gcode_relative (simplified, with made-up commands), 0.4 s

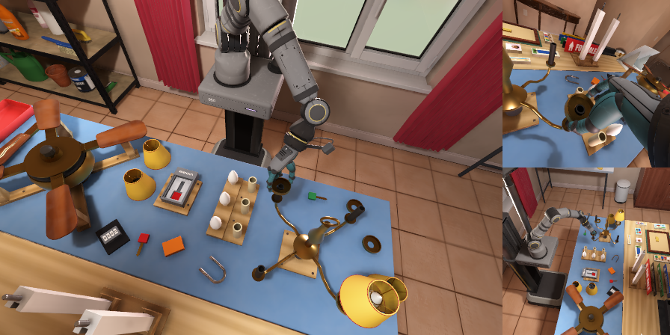R 481 286 949, 26 22 -94, 67 -74 1, 35, tips 13 7 105, 13 71 106, 5 38 52. Base. Camera 818 262 1511, -54 -10 -83, -28 96 6

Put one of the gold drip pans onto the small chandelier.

G91 G1 X-0.3 Y-0.5 Z-10.7 A2.3 B-2.2 C0.0 S19.9
